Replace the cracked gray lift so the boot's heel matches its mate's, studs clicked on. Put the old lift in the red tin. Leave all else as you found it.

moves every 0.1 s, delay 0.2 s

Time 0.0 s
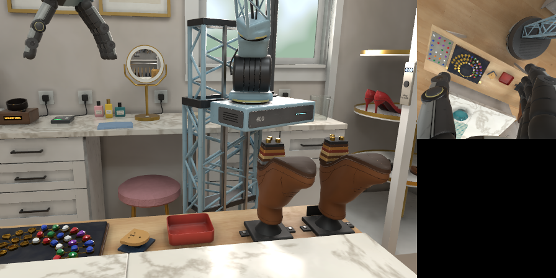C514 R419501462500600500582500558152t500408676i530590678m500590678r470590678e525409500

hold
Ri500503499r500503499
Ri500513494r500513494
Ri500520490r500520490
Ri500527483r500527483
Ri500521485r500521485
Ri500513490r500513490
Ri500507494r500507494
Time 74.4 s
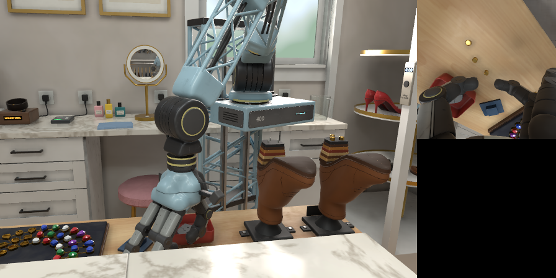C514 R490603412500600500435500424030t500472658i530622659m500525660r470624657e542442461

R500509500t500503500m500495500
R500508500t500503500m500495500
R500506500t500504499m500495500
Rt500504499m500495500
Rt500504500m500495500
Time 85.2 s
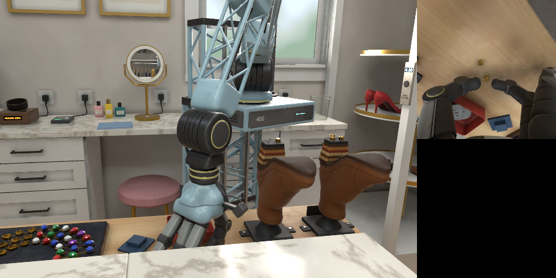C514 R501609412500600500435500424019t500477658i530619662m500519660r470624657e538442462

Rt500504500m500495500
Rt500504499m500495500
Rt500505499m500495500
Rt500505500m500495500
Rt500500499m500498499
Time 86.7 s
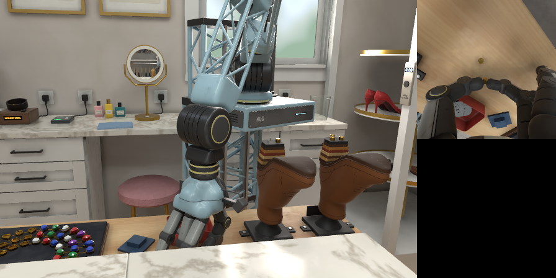C514 R501606412500600500435500424004t500482659i530608670m500510660r470609669e539440464

R500493500500501500500
R500480500500504500500i500495502
R502463501500507500500r500496502
R504451503501510499500e520474523
R506444506502512499500
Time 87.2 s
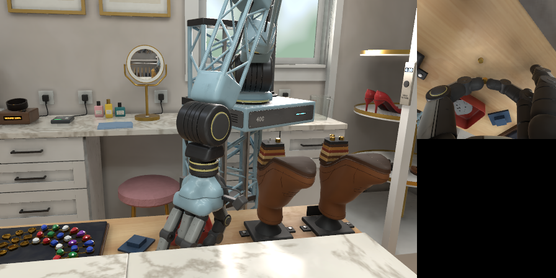C514 R501603412500600500433500426004t500482659i530599675m500510660r470599675e540438465

R508442508502514499500
R511442511502516499500
R514443514502517499500
R518446518502518499500
R522449522501518498500
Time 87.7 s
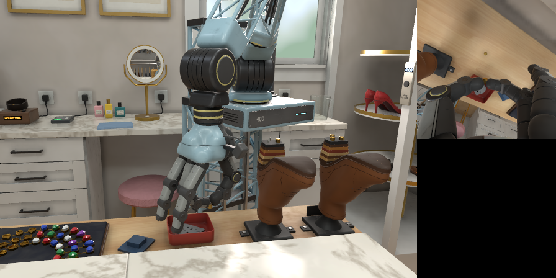C514 R504579414501600501421502439004t500483659i530596676m500510660r470595676e549423480

R526453527501518498500
R530458531502517498500
R535464534502517498500
R537471536502516498500
R539479539502515498500
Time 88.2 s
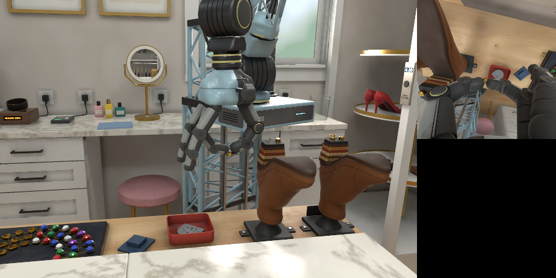C514 R516551426505600501405505469004t500483659i530596676m500510660r470595676e557408503

R541488541502514498500
R538498537501512499500
R529507529501509499500t500509494i500499501m500489494r500499500
R517510517501505499500
R508507507
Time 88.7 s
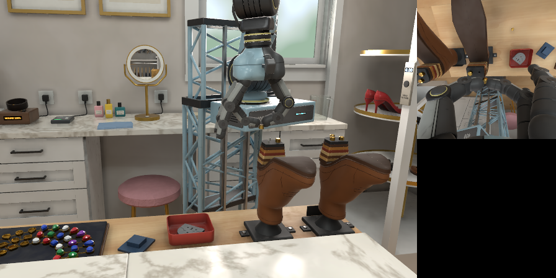C514 R535542445507600501400507494004t500483659i530596676m500510660r470595676e556398529

R503503503
hold
hold
hold
hold
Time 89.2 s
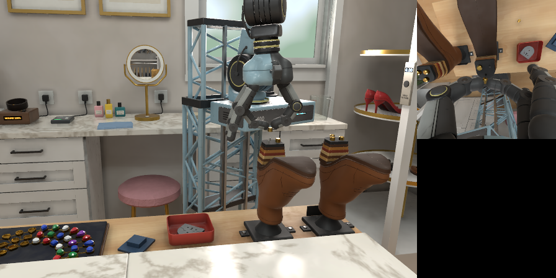C514 R540545450508600501400508499004t500483659i530595677m500510660r470594676e556397531

R500504500500501501500t500510494i500500499m500486493r500501500
R501509500499501502500t500512492m500482489
R501510500t500513492
R501508500499500501500t500514492m500480488
R500506500500500501500m500480487r500499500
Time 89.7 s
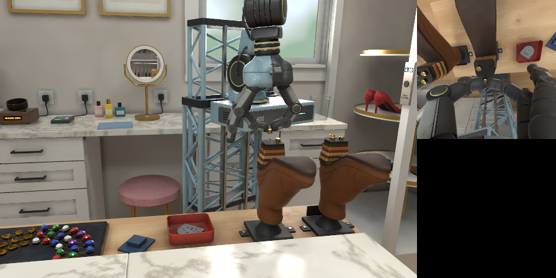C514 R539547450507600501400507500003t500483658i530594676m500510661r470595676e557397530

R500506500t500513492
R500505500i500500501m500479486
R500505500
R500507500
R500510500
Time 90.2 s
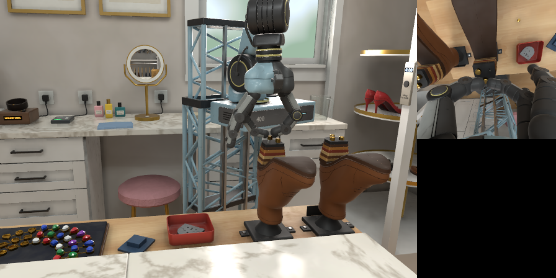C514 R540550450506600501400506500003t500484658i530595676m500510662r470594676e559398528

R500512500
R500514500
R500515500
R500516500
R500516500
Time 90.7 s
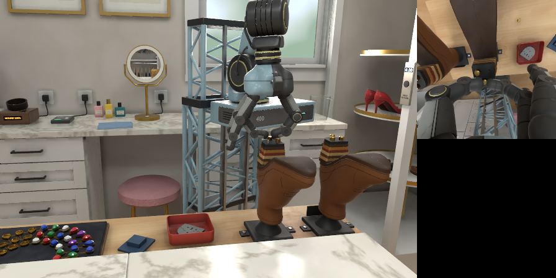C514 R540551450506600500400506500004t500482657i530595677m500510658r470594676e559399526

hold
R500511500
R500506500
R500501500
R500497501
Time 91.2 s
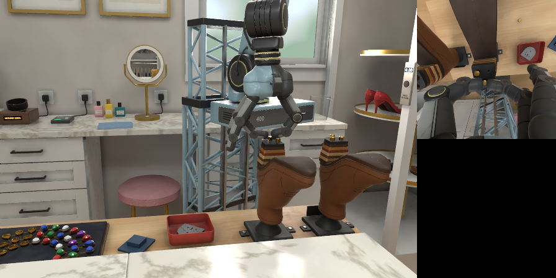C514 R540551450506600500400506500005t500482656i530595677m500510657r470594676e559399526

R501497500
R501498500
hold
hold
R500499500500501500500t500507496m500489494
Rt500499500m500499500
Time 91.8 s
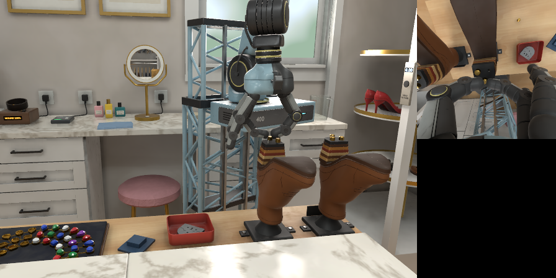C514 R540550450506600501400506500003t500483659i530595677m500509660r470594676e559398527

R500499500500502500500m500501500
R500498500t500499500
R500494500t500498500m500502500
R499488500m500502499
R495482495500497500500t500495500i500502499m500506498r500502499
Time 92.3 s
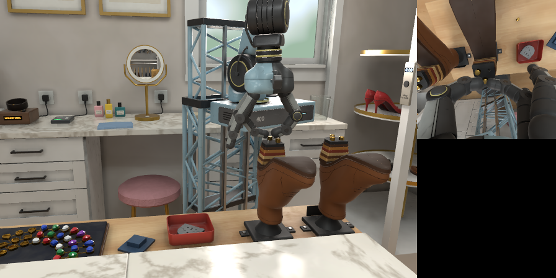C514 R540550450506600501400506502005t500482659i530595677m500510661r470594676e559398528

R490481488500492501500t500493499i500516491m500510499r500515492
R481487473500485502500t500491499i500520488m500511500r500517491
R473494462500479502500t500492499i500520487m500510500r500516490
R468502455499474502500t500496499i500515489m500506500r500515489
R467508454499473502500t500499500i500510492r500513491
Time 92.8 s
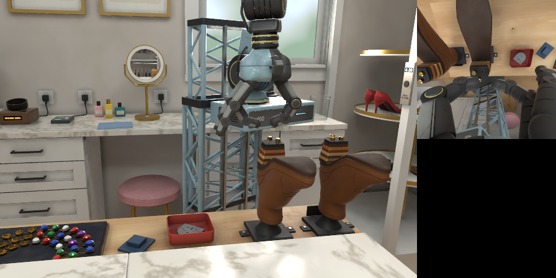C514 R534542443504600501401504488024t500474658i530611668m500521660r470609669e557398529

R467513455498474503500i500506495
R467517456498478502500r500505496e499522452
R469522457499486502500i500502498e497525451
R471526460499494501500e494527452
R477533468
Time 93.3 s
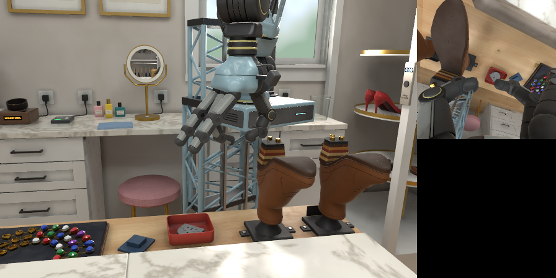C514 R518548420501600501415501447030t500472658i530623658m500526660r470624658e558407505

R483539478
R492547489
R498553496
R501557500
R501557501
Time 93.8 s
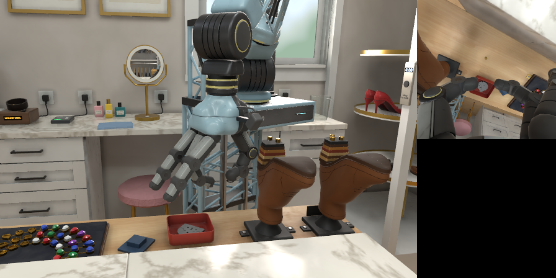C514 R509567408500600501417501445030t500472658i530624657m500526660r470624657e555420484

R500557501
R500554500
R500545500
R501534500
R500519501
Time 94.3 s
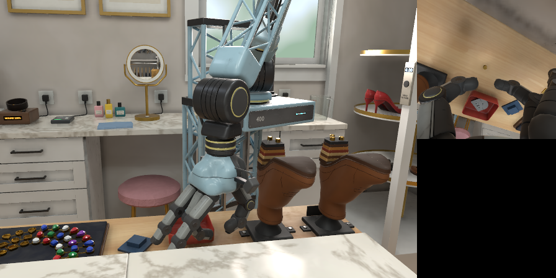C514 R509595408500600501416500445030t500472658i530624657m500526660r470624657e552434469

R500509501
hold
hold
hold
R502508500t500504500m500496500
R503515500t500505500m500495500
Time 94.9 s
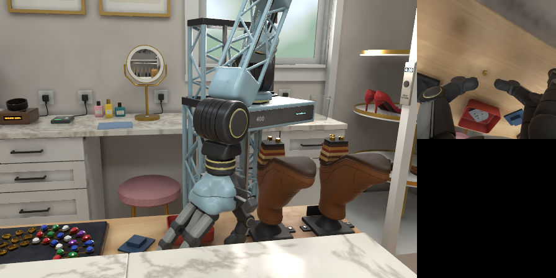C514 R509602408500600500416500445030t500472658i530624657m500526660r470624657e549440464

R503517500t500505500m500495500
R501513500t500504500m500495500
R500510501t500503500m500495500
R500509500t500503500m500495500
R500506500t500504499m500495500
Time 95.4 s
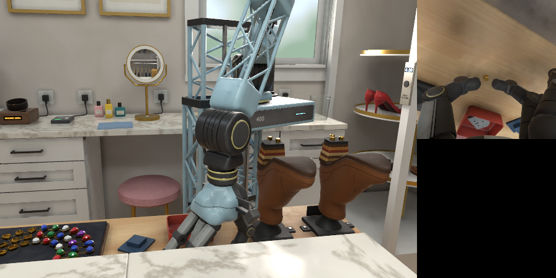C514 R510608408500600500416500445020t500477658i530624657m500520660r470624657e549443461

Rt500504499m500495500
Rt500504500m500495500
Rt500504500m500495500
Rt500504500m500495500
Rt500501500m500499500
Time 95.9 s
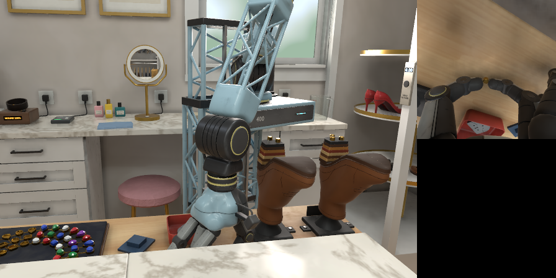C514 R510610408500600500416500445008t500482658i530624657m500512660r470624657e548445460

Rt500502498i500499502m500496497r500499501
R500500500t500505496i500495504m500491494r500493506
R500497500t500507495i500493506m500488492
R500493500i500492506m500489493r500492506
R500489500i500492506m500488493r500492506
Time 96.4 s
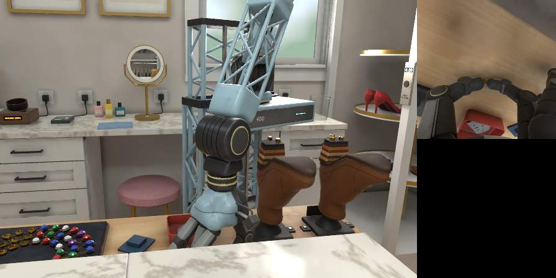C514 R510610408500600500416500445004t500483658i530623658m500511660r470623659e548444460

R500489500t500508496i500492506r500492506
R500492500i500492505r500492505
Ri500492505r500492505
Ri500492505r500492505
Ri500492505r500492505
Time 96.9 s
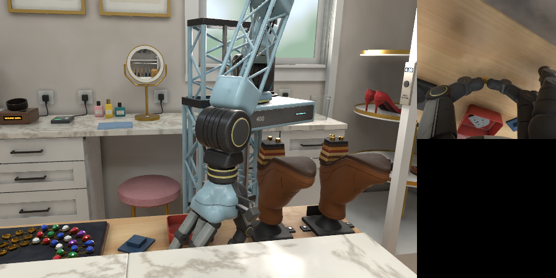C514 R510606408500600500416500445004t500483658i530611668m500511660r470610668e549442462

Ri500492504r500493504
R495495502500502500500i500492504r500496502
R487486506500505500500
R481472509500513500500i500496502r500498501
R481459511500522499500e509479519
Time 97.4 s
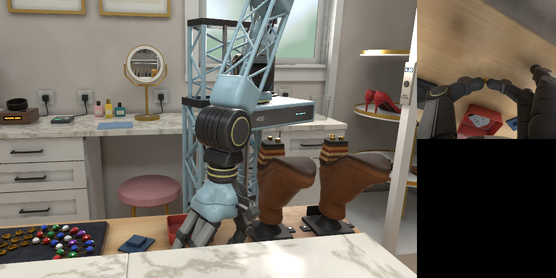C514 R510606408500600500416500446004t500483659i530598674m500511660r470599675e549441462

R488448512501530499500e518475524
R498444513501536499500e525473528
R508443514501540499500e530473531
R516445515501541498500e533474534
R522448517501540498500
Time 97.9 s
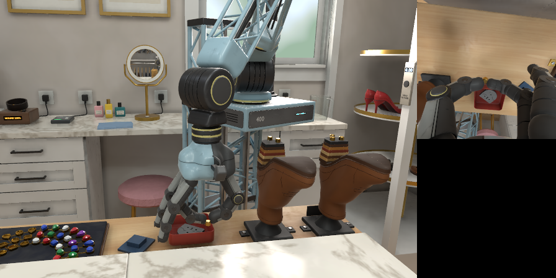C514 R503585414501600500401501484004t500483659i530595676m500511660r470597676e554430473

R526451518500536499500
R529456519501531499500
R531460521501523499500
R532465522501516499500
R532468524501508500500
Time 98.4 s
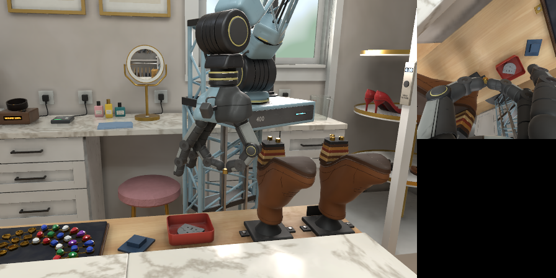C514 R513559422503600498412504547004t500483659i530595676m500511660r470597676e568417492

R533471526501503500500
R531477528
R529484530
R527491529
R521501522
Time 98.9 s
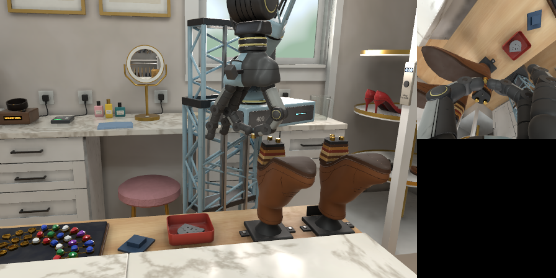C514 R529544434503600497420504560004t500483659i530595676m500511660r470597676e573405516

R513510515
R506511507
R503506503
hold
hold
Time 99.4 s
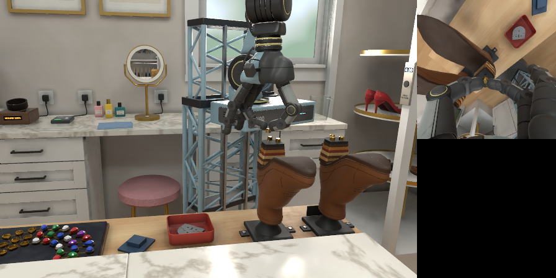C514 R538545444503600498420504560004t500483659i530595676m500511660r470597676e572401527

R500500500
R500504500500500499500t500511493i500501500m500483490
R500509500t500512492m500481489
R499510500499500499500t500513492
R500508500499500499500i500499500m500481488
R500506501r500499500
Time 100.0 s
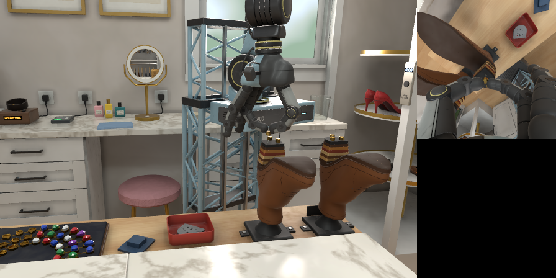C514 R538546445504600498420505560004t500483659i530596676m500510660r470597676e572402526

R500506500
R500505500
R500505500r500498500
R500506500
R500509500
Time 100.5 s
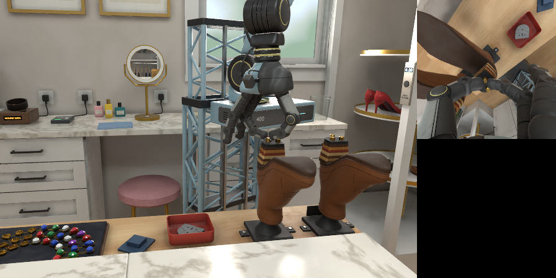C514 R538550445505600497420506560004t500483659i530595676m500510661r470596676e573403523

R500512500
R500514500
R500515500
R500516500
hold
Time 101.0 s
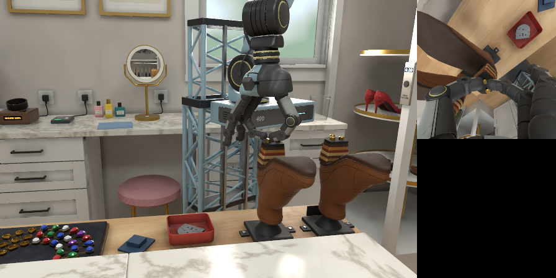C514 R538551445505600497420506560005t500482657i530595676m500510658r470594676e573403522

hold
R501510500
R500505500
R500500500
R500497500
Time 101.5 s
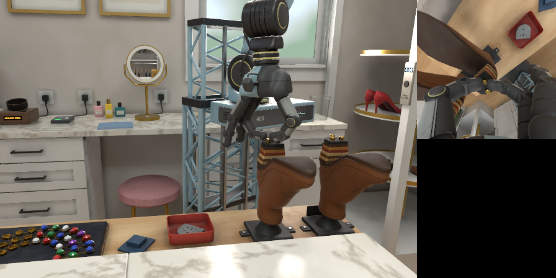C514 R538551445506600496420507560005t500482656i530595676m500510656r470594676e573403522

R501497500
R501497500
Rm500480488
hold
hold
Rt500507496m500489494
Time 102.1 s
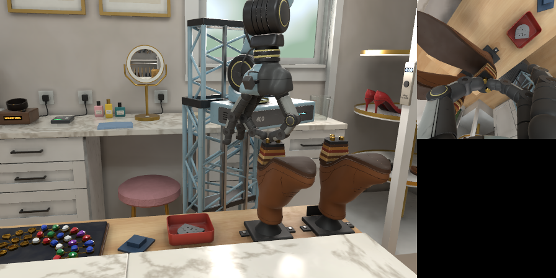C514 R538550445505600497420506560004t500483659i530595676m500510660r470594676e573403523

R500498500500501500500t500500499m500499500
R501498500500502500500t500499500m500501500
R500498500
R500494501t500498500m500501499
R500489501t500498500i500502499m500502499r500502499
R500482500t500496499i500515492m500506500r500516492e497495513
R500477500t500494499i500517491m500509500r500520489
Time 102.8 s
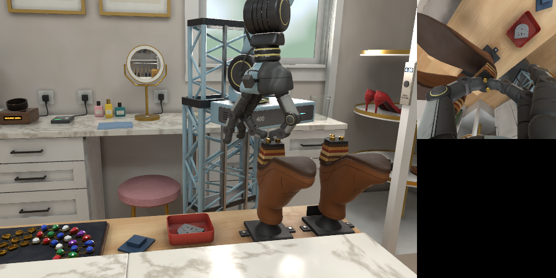C514 R538549445505600497421506561005t500482659i530595676m500511660r470594676e573402524

R500468500t500492499i500516490m500511500r500516490
R500462500t500493499i500515489m500510500r500514490
R500464500i500513490m500506500r500510492
R500472500t500498500r500507494
R500483499i500505496r500505496
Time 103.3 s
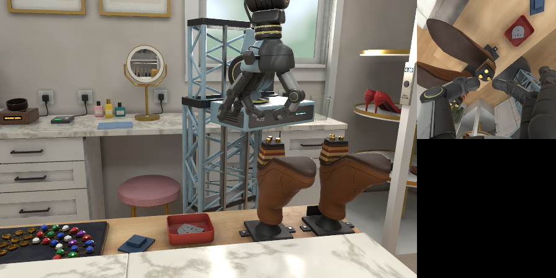C514 R538536445505600497421506561025t500474658i530615665m500523660r470615664e567398534

R500492500r500503498
R500498500
Rr500501500
hold
hold
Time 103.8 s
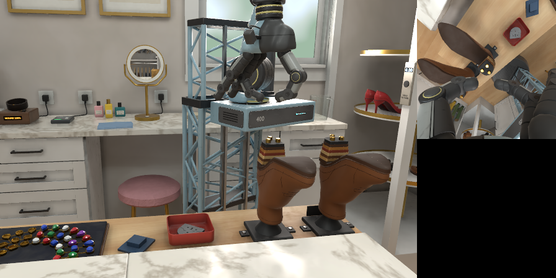C514 R538528445505600497421506561030t500472658i530625657m500525660r470624657e562396540

hold
hold
hold
hold
hold
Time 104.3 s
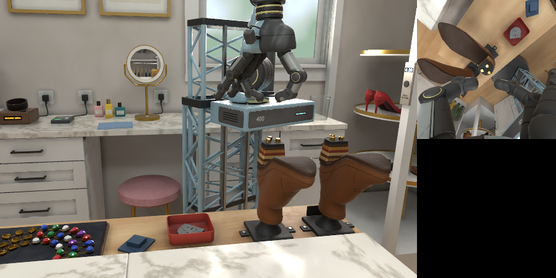C514 R538527445505600497421506561030t500472658i530625657m500525660r470625657e562396540

hold
